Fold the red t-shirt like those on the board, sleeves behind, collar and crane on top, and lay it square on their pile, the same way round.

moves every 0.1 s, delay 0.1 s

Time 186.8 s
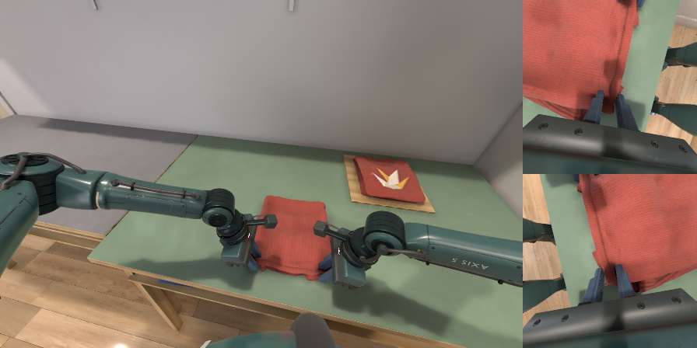C539 R535632313469594512519494598023e615561268 L495633322533594499480506402023e406556311 E511539

R501501504 L501501503
R501501504 L501501504
R500501503500500500497 L500502503
hold
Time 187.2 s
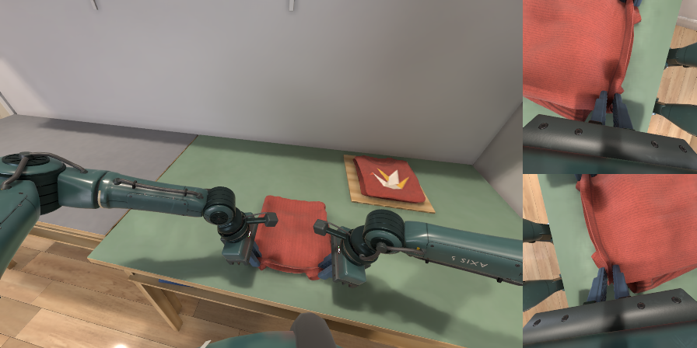C539 R535632314469594512519493598010e614561269 L496633323533594499480506402012e407556312 E511539

hold
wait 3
R501501501499500500490 L500502502500500500488
R501501502 L500502503
R501502502500500500500
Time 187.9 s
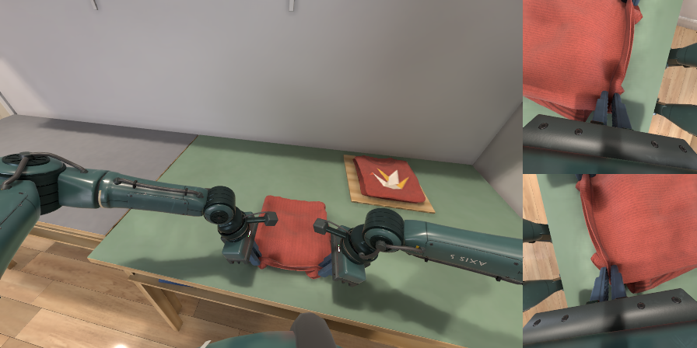C539 R535632314469594512519494598004e614561269 L496633324533594499480506402005e407556312 E511539

R501501502 L500502502
R501501502
hold
hold
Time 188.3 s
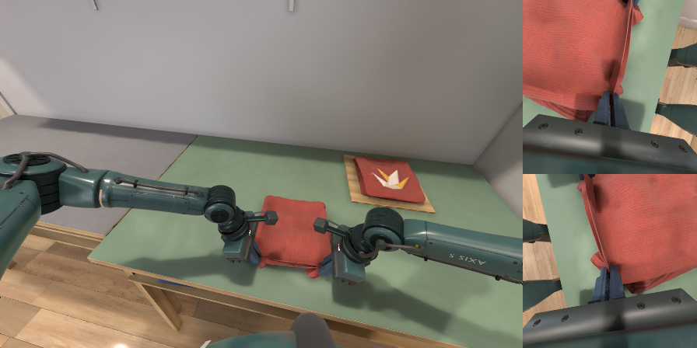C539 R535632315469594512519494598004e614561269 L496633324533594499480506402005e407556312 E511539

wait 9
R501496503 L500496503501500501500
R501490506501500499500 L500489505502500500500
R502484508502500499500 L501484506
R502481509503500500500 L502481508502499500500
